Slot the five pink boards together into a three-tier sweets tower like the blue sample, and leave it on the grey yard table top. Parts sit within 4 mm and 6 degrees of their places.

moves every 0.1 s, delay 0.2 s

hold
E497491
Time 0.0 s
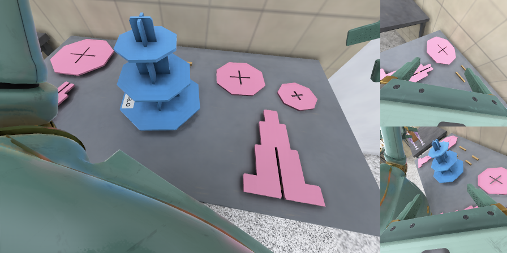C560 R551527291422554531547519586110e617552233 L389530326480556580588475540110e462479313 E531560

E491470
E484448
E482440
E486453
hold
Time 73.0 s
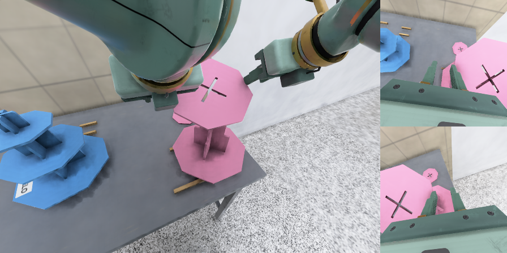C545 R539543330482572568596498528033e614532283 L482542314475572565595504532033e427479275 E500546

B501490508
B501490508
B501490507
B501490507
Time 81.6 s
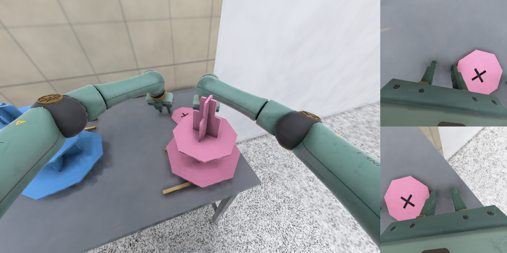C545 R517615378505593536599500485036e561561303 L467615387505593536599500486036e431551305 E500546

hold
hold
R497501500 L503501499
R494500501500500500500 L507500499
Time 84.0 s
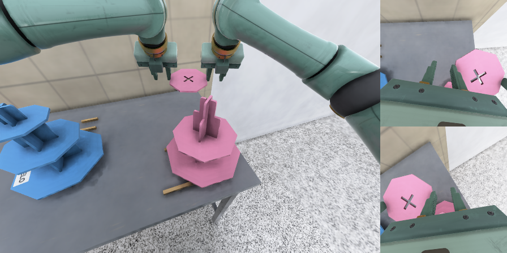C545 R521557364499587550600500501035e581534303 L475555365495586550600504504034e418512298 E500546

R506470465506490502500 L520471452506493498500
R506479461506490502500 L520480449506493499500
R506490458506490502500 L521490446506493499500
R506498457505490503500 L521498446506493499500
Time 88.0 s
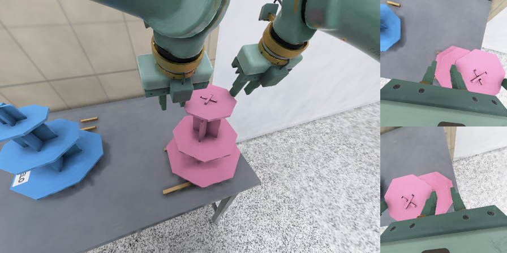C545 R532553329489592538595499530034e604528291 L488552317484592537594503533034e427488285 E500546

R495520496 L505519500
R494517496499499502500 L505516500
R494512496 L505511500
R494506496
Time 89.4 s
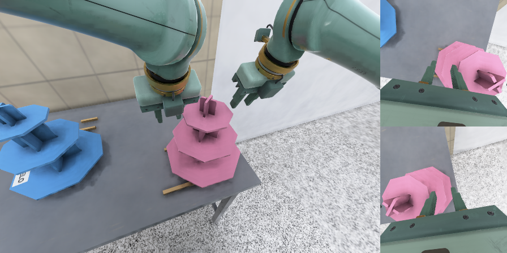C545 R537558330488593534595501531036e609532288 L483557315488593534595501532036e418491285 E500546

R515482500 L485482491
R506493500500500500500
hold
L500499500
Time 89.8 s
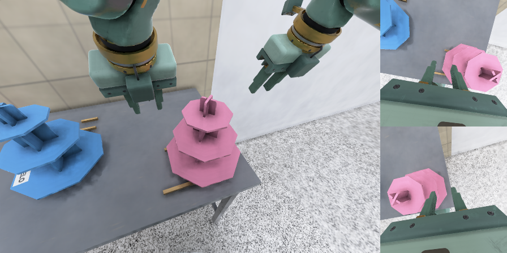C545 R545548330488593534595501531036e612528285 L475548311488593534595501531036e412488279 E500546

R500499498500500500540 L499498498500500500540
R504493493500500500540 L494492491500500500540
R510486488500500500540 L489486483500500500540
R514480484500500500540 L486480476500500500540
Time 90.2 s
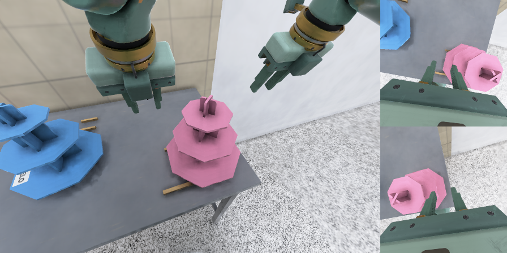C545 R545548330487593534595501531054e613527284 L475547310488593534595501532054e411487278 E500546

R515478482 L485479473
R514480484500500500500 L486481475
R511485487 L488485480e488496486
R507491493 L493491489e493500495
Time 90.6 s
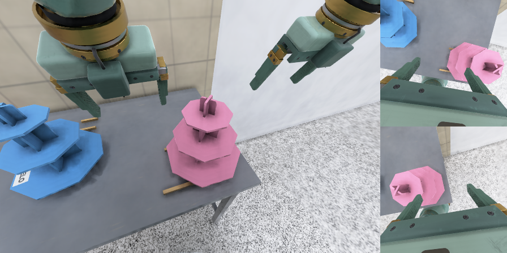C545 R551540324488593534595501531110e617523278 L469540301488593534595500531109e404483269 E500546

R502497497 L497496496e498501500
R500500500
hold
hold
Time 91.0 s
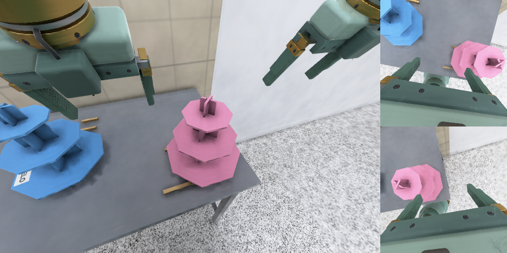C545 R553538321488593534595501531110e618522276 L467537297488593534595501531109e402484268 E500546

hold
hold
L500500500
hold
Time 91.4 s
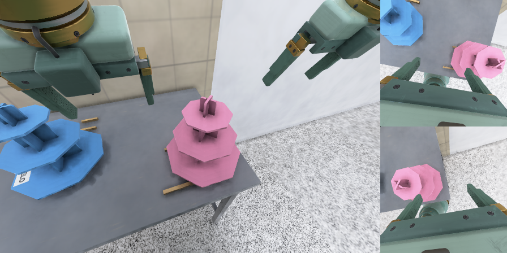C545 R553538321488593534595501531110e618522276 L467537297488593534595501531109e402484268 E500546

hold
hold
hold
hold
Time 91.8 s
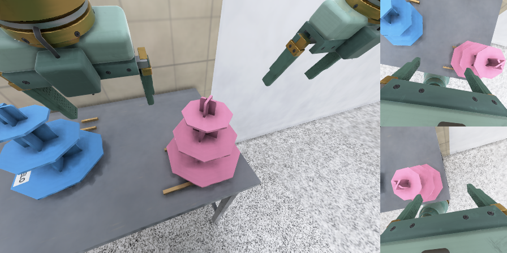C545 R553538321488593534595501531110e618522276 L467537297488593534595501532109e402484268 E500546

hold
hold
hold
hold
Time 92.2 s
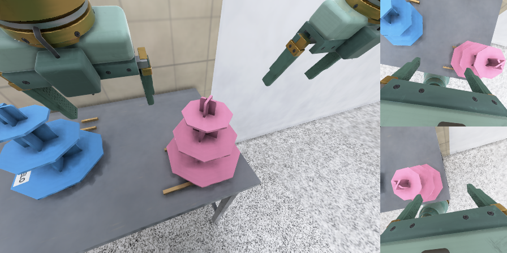C545 R553538321488593534595501531110e618522276 L467537297488593534595501531109e402484268 E500546

done
